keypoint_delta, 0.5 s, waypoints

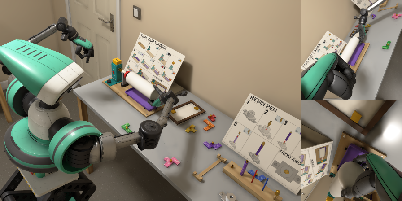R 79 950 1316, -48 -2 88, -1 100 1, 75, tips 15 7 126, 22 97 126, 4 98 125, -13 92 122, -27 92 108. L -299 756 1308, -1 100 -1, -99 -1 -12, 0, tips 23 -46 82, 17 -51 126, 6 -43 78, -10 -40 67, -22 -38 63. Base. Camera 1068, 4 61 79, 100 -6 0

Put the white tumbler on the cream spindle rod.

R517498479497497498499506499t500497500i500502500m500502500r500503500l500501499 L498546532536500527533492535t498501498i500503499m500499497r500500499l500500497 B500500500
